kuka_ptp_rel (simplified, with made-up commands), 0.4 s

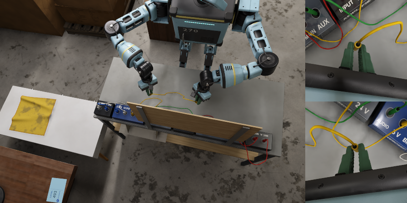R joints 113 51 -103 108 77 -67 15, 525 -232 147, 32 9 -94, 69 -70 17, 11. L joints 110 27 -99 102 74 -71 31, 522 74 142, 31 -10 -95, -71 -69 -15, 12. Torso joints 475. Base. Camera 1023 59 1441, -32 -19 -93, -23 97 -11

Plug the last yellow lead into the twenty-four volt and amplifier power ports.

R: PTP_REL {A1 -4.73, A2 -3.27, A3 2.09, A4 -10.88, A5 -2.06, A6 14.66, A7 3.74}
R: GRIP(0.0)
L: PTP_REL {A1 -4.80, A2 -5.50, A3 2.29, A4 -12.27, A5 -7.73, A6 12.32, A7 6.35}
L: GRIP(0.1)
